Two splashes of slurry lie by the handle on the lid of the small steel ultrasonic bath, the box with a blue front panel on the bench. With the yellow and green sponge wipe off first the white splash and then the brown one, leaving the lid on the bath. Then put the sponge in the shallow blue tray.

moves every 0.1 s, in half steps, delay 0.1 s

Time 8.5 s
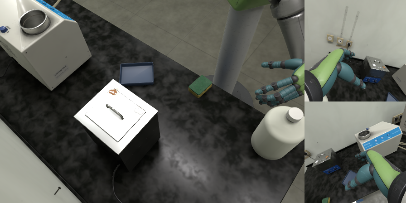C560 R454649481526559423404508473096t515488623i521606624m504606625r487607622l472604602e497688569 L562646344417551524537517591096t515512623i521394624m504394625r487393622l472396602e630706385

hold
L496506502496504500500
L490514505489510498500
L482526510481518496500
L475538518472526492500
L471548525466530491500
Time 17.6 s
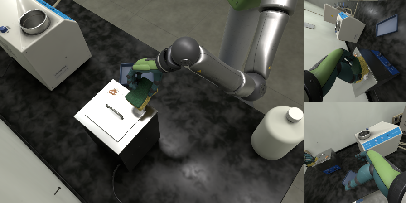C560 R454649481526559423404508473096t515488623i521606624m504606625r487607622l472604602e497687569 L479671356471588463573496432040t515483625i521427626m504429626r488436622l473434609e567685363

hold
L500500500
hold
hold
L496508479
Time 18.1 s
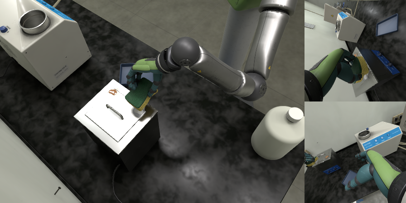C560 R454649481526559423404508473096t515488623i521606624m504606625r487607622l472604602e497688569 L479671356471588463573496432040t515483625i521427626m504429626r488436622l473434609e567685363

L492516460
L489528463
L491534480
L495532490
L497524493499498502500
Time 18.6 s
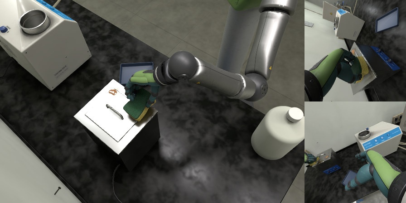C560 R454649481526559423404508473096t515488623i521606624m504606625r487607622l472604602e497688569 L477678349471588463573496432040t515483625i521427626m504429626r488436622l473434609e568686363

L498518499
L501510503
L504506505
L506502506
L512502512
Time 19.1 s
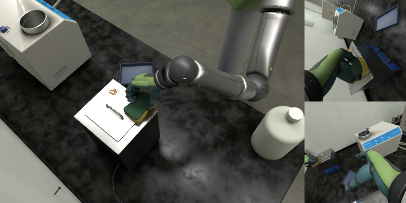C560 R454649481526559423404508473096t515488623i521606624m504606625r487607622l472604602e497688569 L477681349470588462574496432040t515483625i520427626m504429626r488436622l473434609e570688364

L516502519
L524500526
L527500528501500498500
L529502529502500497500
L528502527504500498500
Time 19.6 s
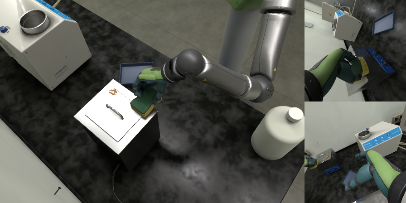C560 R454649481526559423404508473096t515488623i521606624m504606625r487607622l472604602e497688569 L483681355471588463574496432040t515483625i520427626m504429626r488436622l473434609e575691364

L525500520505500496500e509510505
L519500511506500494500e501504503
L507500504505500496500
L499500497
L490500494
